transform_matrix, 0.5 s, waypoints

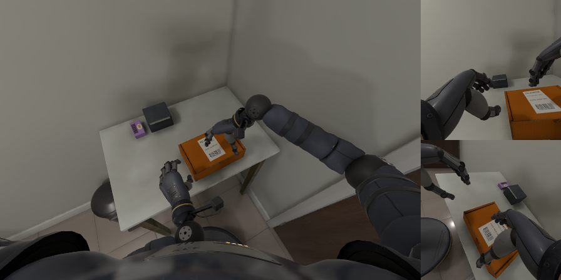R 452 -31 168, -24 -4 -97, 40 91 -14, 96, tips 15 -12 123, 21 106 124, 4 106 126, -12 107 122, -28 103 103. L 353 102 175, 71 -3 -70, -56 -64 -53, 48, tips 15 -15 124, 21 -78 125, 4 -78 125, -13 -79 122, -27 -81 109. Base. Head 2 57. Camera 119 2 739, 54 2 -84, 3 -100 0
right matrix: -0.885 0.399 -0.242 0.452 0.419 0.907 -0.039 -0.031 0.204 -0.136 -0.970 0.168; gripper: 0.096; thumb: 0.015 -0.012 0.123; index: 0.021 0.106 0.124; middle: 0.004 0.106 0.126; ring: -0.012 0.107 0.122; little: -0.028 0.103 0.103
left matrix: 0.430 -0.556 0.711 0.353 -0.768 -0.639 -0.035 0.102 0.474 -0.532 -0.702 0.175; gripper: 0.048; thumb: 0.015 -0.015 0.124; index: 0.021 -0.078 0.125; middle: 0.004 -0.078 0.125; ring: -0.013 -0.079 0.122; little: -0.027 -0.081 0.109
base: 0.000 0.000 0.000
head: 0.028 1.001

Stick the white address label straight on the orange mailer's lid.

right matrix: -0.883 0.402 -0.243 0.453 0.424 0.905 -0.041 -0.026 0.203 -0.139 -0.969 0.181; thumb: 0.016 -0.012 0.123; middle: 0.004 0.107 0.125; ring: -0.013 0.107 0.122; little: -0.028 0.104 0.102
left matrix: 0.425 -0.560 0.711 0.353 -0.771 -0.636 -0.040 0.102 0.474 -0.531 -0.702 0.175
base: 0.000 0.000 -0.001
